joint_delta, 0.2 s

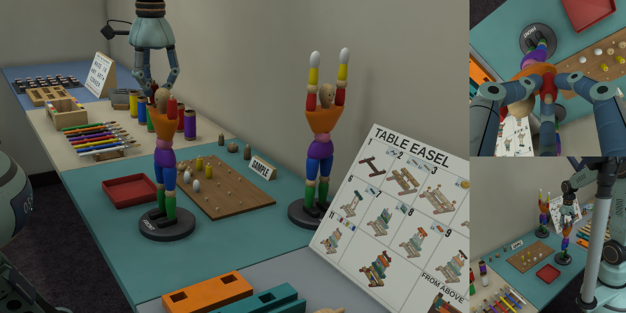R joints -6 1 121 -1 52 -41, 354 34 322, -1 0 -100, 67 74 -1, 17, tips 0 -15 147, 15 8 147, -15 9 146. Torso joints 287. Base. Camera 318 -963 593, 20 90 -40, 98 -20 2

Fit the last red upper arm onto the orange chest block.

R500504503500494500485t500506497i493495496m507496496 B500500500
